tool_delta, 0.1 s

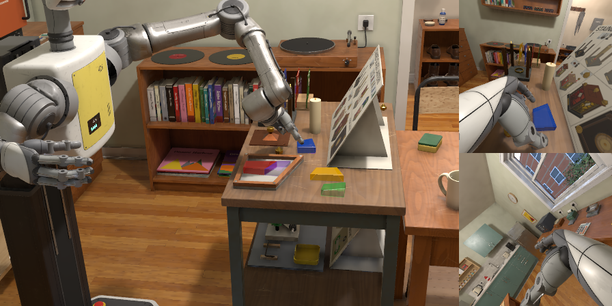R -317 484 1072, 92 10 37, 37 3 -93, 104, tips 9 -10 133, 25 112 135, 7 113 135, -11 113 131. L 176 762 1761, 64 77 7, 14 -2 -99, 49, tips 11 -6 134, 16 -96 136, 7 -47 80, -11 -43 71. Base. Camera 827, -2 42 91, 100 5 0

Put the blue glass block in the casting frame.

R500500500500500500500 L502485514503500496501t500500500i500500500m500499500r500501500 B500500500
